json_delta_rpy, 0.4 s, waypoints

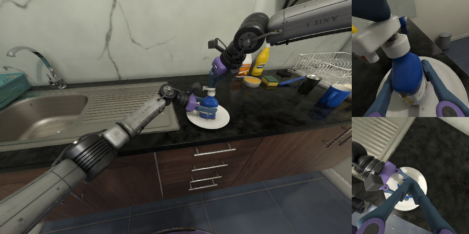R 564 -233 173, 50 13 -86, 25 -97 0, 0. L 558 -246 61, -6 -94 -34, -100 6 0, 50. Camera 121 -14 403, 75 -13 -65, -17 -99 0

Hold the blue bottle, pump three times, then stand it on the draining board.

{"right": {"position": {"x": 0.1, "y": -0.9, "z": -19.9}, "rotation": {"roll": -0.2, "pitch": 1.4, "yaw": -0.1}}, "left": {"position": {"x": 0.1, "y": -0.3, "z": -0.1}, "rotation": {"roll": 0.0, "pitch": 0.1, "yaw": -0.5}, "grip": 0.39}}
